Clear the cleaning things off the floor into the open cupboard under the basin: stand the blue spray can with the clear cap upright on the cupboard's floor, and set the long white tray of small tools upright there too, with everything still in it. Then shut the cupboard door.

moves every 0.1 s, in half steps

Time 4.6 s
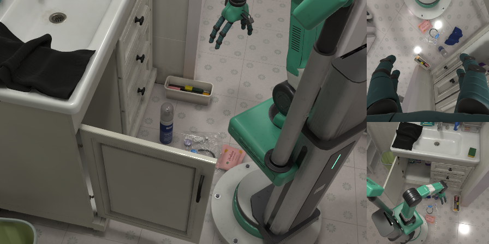C552 R558762558500600500417500444126t518426647i518574647m482574647r482426647e593661504

Rt500501500i500499500m500499500r500501500
R492514503504498502500t500505500i500495500m500495500r500505500
R481536506509496505500
R469562508513494510500t500504500i500496500m500496500r500504500
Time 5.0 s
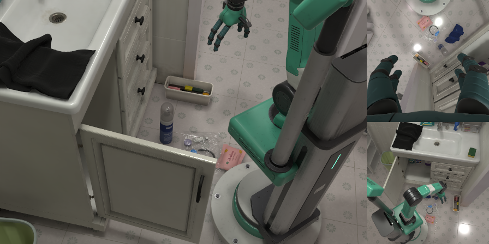C552 R555767559497600504419500442122t518431647i518569647m482569647r482431647e592661505

R458582511518492514500t500503501i500495501m500495501r500505501
R454592514522492517500t500515503i500477504m500477504r500523504
R452596514524490517500t500506501i500490502m500490502r500510502
R454600516526488517500t500516502i500476502m500476502r500524502
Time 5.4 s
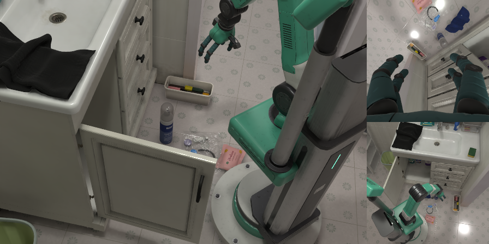C552 R546784562487598517422501437097t518441649i518554650m482554650r482446650e584665513

R457600519526488519500t500492498i500513497m500513497r500487497
R461600519526486521500
R460598515523482523500
R458596511521480525500
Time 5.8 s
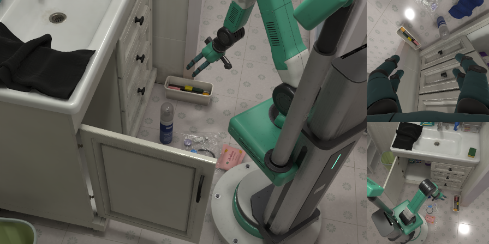C552 R537805566470590532429502429115t518434647i518565648m482565648r482435648e570677529

R465592510521480527500t500499499
R471590508523480527500
R477588503523480527500
R482584500521482529500
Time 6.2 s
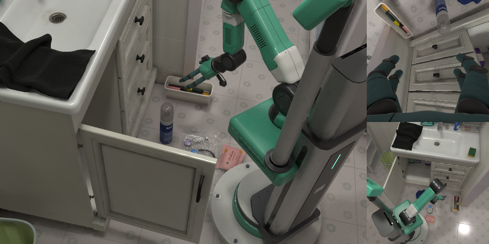C552 R529826568447575539441501419118t518433646i518567647m482567647r482433647e557700549

R485580494520482531500
R487576490520484531500
R490576487518484532500
R492574485518484532500
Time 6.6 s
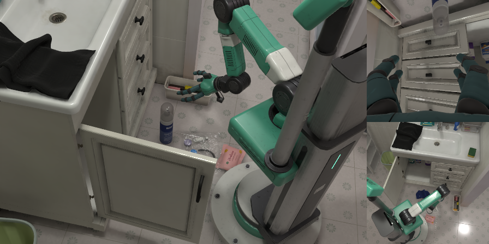C552 R526842566427555541451500413118t518433646i518567647m482567647r482433647e555734565

R494572483518484532500
R494570481516486532500
R495570479514486534500
R495570479514486534500
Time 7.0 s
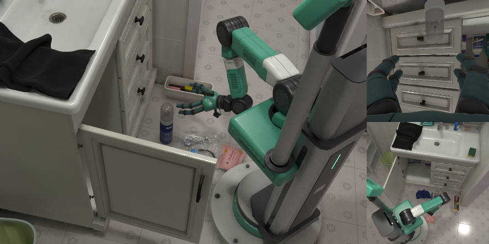C552 R524856561412531537461500408118t518433646i518567647m482567647r482433647e561767571

R495568479514486534500
R496560481510486530500
R498548486507490523500
R499530490504494515500
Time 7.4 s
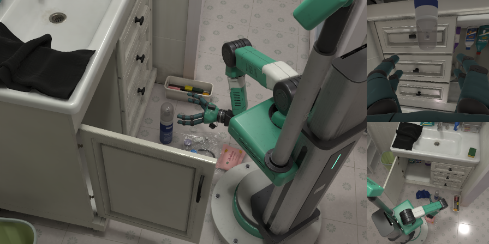C552 R523868558405510531469500405118t518433646i518567647m482567647r482433647e569791568

R499514496
R500502500
hold
hold
R500504500
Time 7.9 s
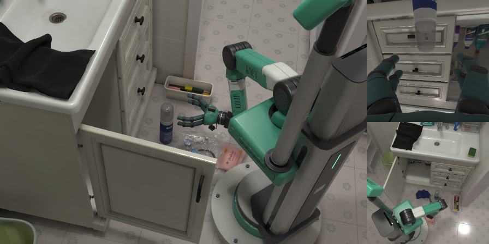C552 R523868557405509530470500405118t518433646i518567647m482567647r482433647e570794567

R500514500e500514500
R500528500e500528502
R500542500e500542500
R500550500e502550498
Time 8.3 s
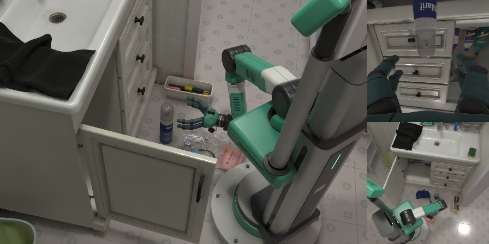C552 R523874557405509530470500405118t518433646i518567647m482567647r482433647e570800567

R500554500e502552496
R500546502e500544498
R500540500e500538500
R500538500e500538500
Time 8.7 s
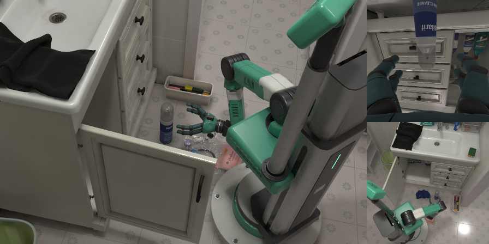C552 R523883557405509530470500405118t518433646i518567647m482567647r482433647e570810566

R500536500e500536502
R500538500e500540502
R500544500e500544500
R500542500e500542500
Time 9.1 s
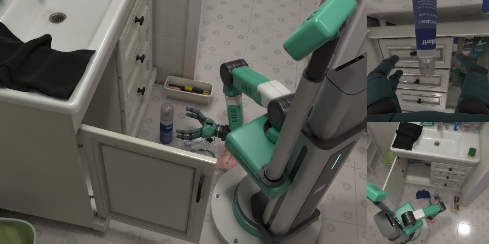C552 R523892557405509530470500405118t518433646i518567647m482567647r482433647e570819566

R500538500e500540500
R500534500e500536502
R500526500e498528504
R500512500
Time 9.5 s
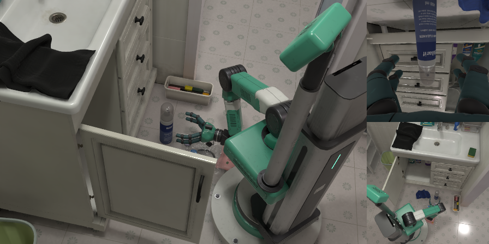C552 R523900557405509530470500405118t518433646i518567647m482567647r482433647e570826567

hold
hold
hold
hold
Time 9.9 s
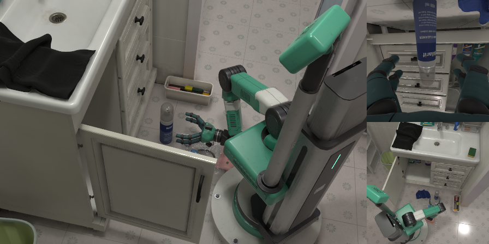C552 R523901557405509530470500405118t518433646i518567647m482567647r482433647e570826567

R483510506t500506501i500496500m500496500r500504500
R466518514t500507501
R455522519t500506500i500496500m500496500r500504500
R451520520t500502500i500496500m500496500r500504500
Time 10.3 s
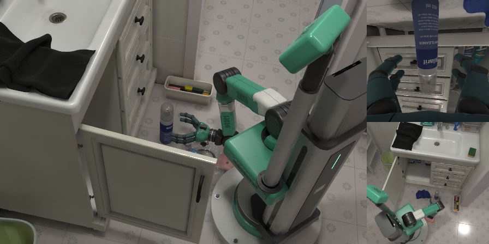C552 R517904560405508530470500405107t518440647i518563647m482563647r482437647e564827564

R449516520i500496500m500496500r500504500
R449512518t500501500r500504500
R458510515t500497500i500496500m500496500r500504500
R468506512i500496500m500496500r500504500
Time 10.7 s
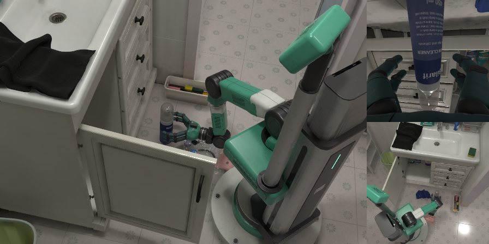C552 R506907564405508530470500405103t518439647i518558647m482558647r482442647e556827559

R481504508r500504500
R494500501i500496500m500496500r500504500
Ri500496500m500496500r500504500
Ri500496500m500496500r500504500
Ri500496500m500496500r500504500
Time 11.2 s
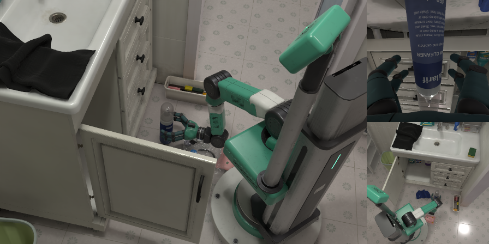C552 R504907564405509530470500405100t518437647i518553647m482553647r482448647e555827558

Ri500496500m500496500r500504500
Ri500496500m500496500r500504500
Ri500496500m500496500r500504500
Ri500496500m500496500r500504500
Ri500496500m500496500r500504500
Ri500496500m500496500r500505500
Ri500495500m500495500r500505500
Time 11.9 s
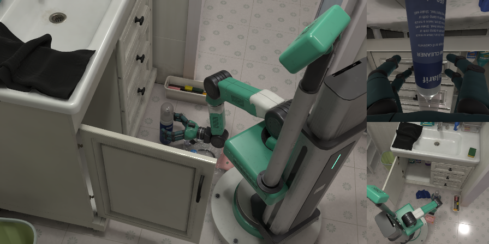C552 R504907564405509530470500405093t518437647i518546647m482546647r482455647e555827558

Ri500495500m500495500r500505500
Ri500495500m500495500r500505500
Ri500495500m500495500r500505500
Ri500495500m500495500r500505500
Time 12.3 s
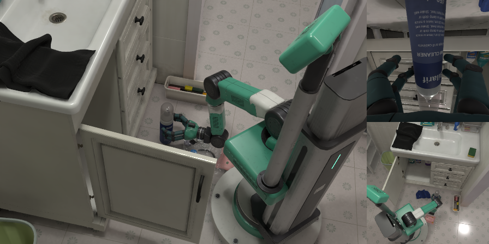C552 R504907564405509530470500405087t518437647i518540647m482540647r482461647e555827558

Ri500495500m500495500r500505500
Ri500495500m500495500r500505500
Ri500495500m500495500r500500499
R500498500t500512500i500496499m500496499r500505499
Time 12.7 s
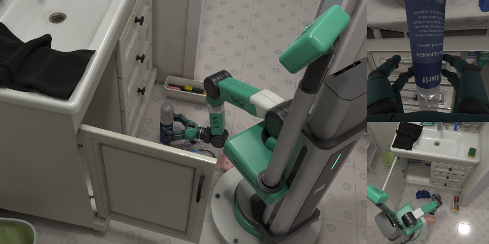C552 R504907564405509530470500405083t518437647i518536647m482536647r482463647e555827558

R500486500t500518500i500488498m500488498r500513498
R502472500t500522499i500480495m500480495r500522495
R506458499t500518499i500477494m500477494r500527494
R510452497m500478494
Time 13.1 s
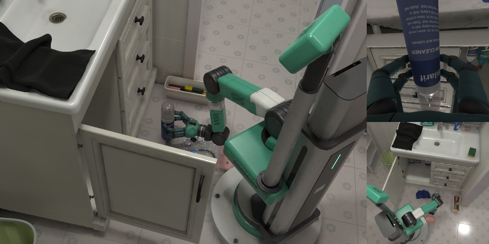C552 R505901564405509530469500405056t518458647i518530646m482532646r482462646e554823560

R515454496
R515460494
R511476495
hold
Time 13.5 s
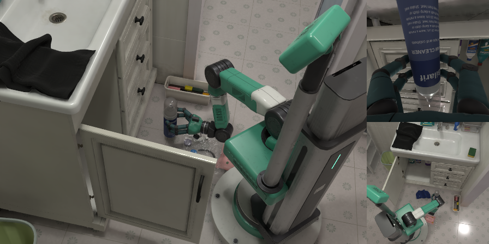C552 R508894563405509530469500405056t518458647i518530646m482532646r482461646e555816563

hold
hold
R484488484500498502500
R466476464498494502500
R449464443496492501500
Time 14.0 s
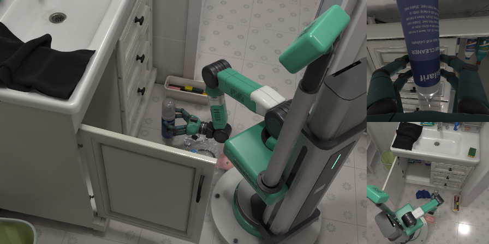C552 R504892559404509528471499404055t518458647i518529646m482532646r482461647e550814561

R440458432496492501500
R433452425496492501500
R431452425496490501500
R433452425496490501500
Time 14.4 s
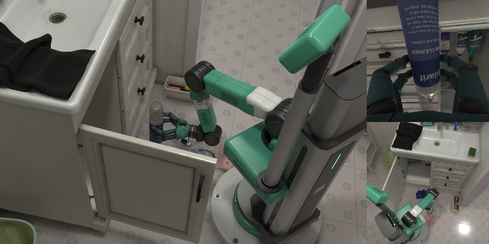C552 R491882544403509522478495403055t518458647i518529646m482532646r482461647e532806546

R435452423498490502500
R433452423500490502500
R431454425500490500500
R429456425498492500500
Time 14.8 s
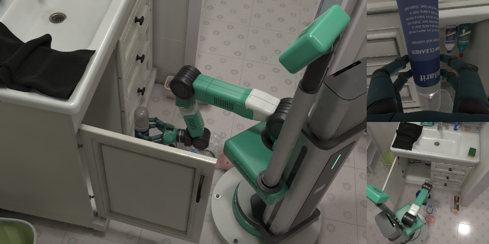C552 R478874530402508516484494402055t518458647i518529646m482532646r482461647e518795528

R425462424498492500500
R420474428500492500500
R416482433500492500500
R411490435500492500500
